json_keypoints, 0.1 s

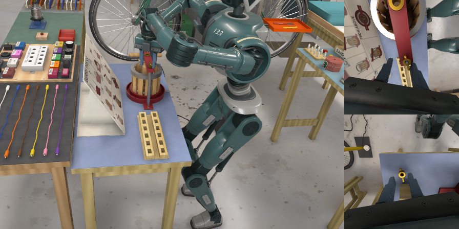R 302 -356 44, 0 0 -100, -20 98 0, 30. L 393 18 226, 0 -1 -100, -91 41 0, 42. Base. Camera 598 1236 872, -22 -78 -59, -98 20 9
{"right": {"points": [302.1, -355.8, 164.2, 307.1, -380.6, 44.2, 296.8, -331.4, 44.2]}, "left": {"points": [393.0, 18.4, 346.2, 364.9, 30.6, 226.2, 421.2, 5.0, 226.3]}, "base": [0.0, 0.0, 0.000]}

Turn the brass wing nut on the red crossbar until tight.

{"right": {"points": [302.3, -355.8, 164.0, 307.2, -380.6, 44.1, 297.0, -331.4, 44.0]}, "left": {"points": [412.8, 23.6, 345.6, 383.7, 34.3, 225.6, 441.5, 12.7, 225.5]}, "base": [-0.1, 0.0, 0.000]}
